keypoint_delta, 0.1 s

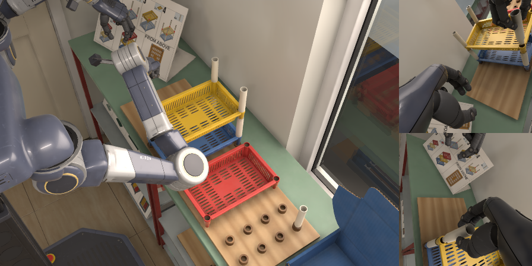R -173 912 910, 0 100 -1, 14 1 99, 13, tips 15 31 124, 24 60 125, 6 59 125, -10 42 56, -22 42 51. L -266 888 1114, 0 100 0, -99 0 14, 32, tips 15 -23 124, 24 -70 125, 6 -70 125, -10 -40 66, -22 -39 59. Base. Camera 1215, 0 78 63, 100 0 0

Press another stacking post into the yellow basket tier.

R499504500502501512498501486t502522492i498488495m499489495r500499501l500500500 L500500500500500500500500500t500500500m500500500r500500500l501500500 B500500500
